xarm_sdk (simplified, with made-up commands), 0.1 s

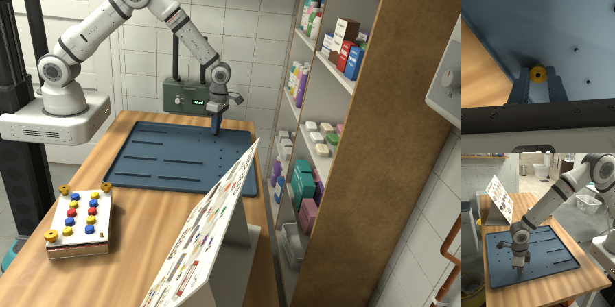R 636 -7 31, 0 0 -100, -39 -92 0, 23. Base. Camera 643 -1196 614, 4 86 -50, 99 1 10
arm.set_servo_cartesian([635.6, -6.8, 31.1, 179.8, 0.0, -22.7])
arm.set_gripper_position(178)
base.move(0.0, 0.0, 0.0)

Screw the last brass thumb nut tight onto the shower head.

arm.set_servo_cartesian([635.5, -7.2, 40.0, 179.8, 0.0, -22.7])
arm.set_gripper_position(143)
